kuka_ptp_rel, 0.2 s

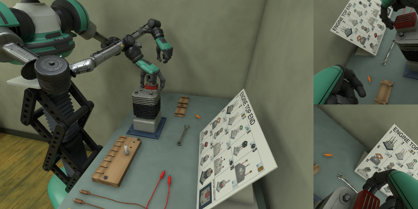R joints 64 10 -74 90 28 -89 69, 500 71 235, 0 -3 -100, 100 2 0, 72, tips 15 4 124, 24 90 125, 6 91 125, -10 42 62, -21 39 57. L joints 25 44 -3 101 65 -87 -25, 491 311 278, -1 2 -100, -77 64 2, 10, tips 18 -29 106, 18 -64 108, 7 -44 74, -10 -40 66, -21 -39 59. Torso joints 387. Base. Camera 747 -676 582, -25 83 -49, 96 28 -1

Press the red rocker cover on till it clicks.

R: GRIP(69.4)
R: SET_thumb({thumb_x -0.2, thumb_y 1.1, thumb_z -0.5})
R: SET_middle({middle_x -0.6, middle_y -0.9, middle_z -0.1})
R: SET_ring({ring_x 0.0, ring_y -1.3, ring_z 0.3})
R: SET_little({little_x 0.5, little_y 0.0, little_z 1.0})
L: GRIP(10.0)
